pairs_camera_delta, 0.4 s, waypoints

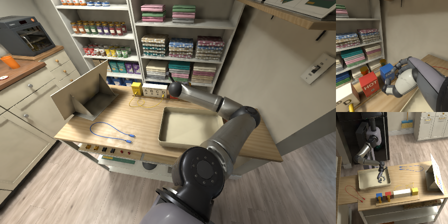R 76 -156 705, -27 -8 96, 93 -27 24, 12, tips 15 22 91, 15 56 92, 5 37 62, -8 34 55. Base. Head -58 49. Camera 1472, 0 -66 -75

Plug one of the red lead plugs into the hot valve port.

position x=+128 y=-12 z=+61 rotation rx=-6.7 ry=-1.5 rz=-6.3 grip=-1 thumb thumb_x=+0 thumb_y=+0 thumb_z=+0 index index_x=+0 index_y=+0 index_z=+0 middle middle_x=+0 middle_y=+0 middle_z=+0 ring ring_x=+0 ring_y=+0 ring_z=+0 | base forward=+0 left=+0 turn_left=+0.0
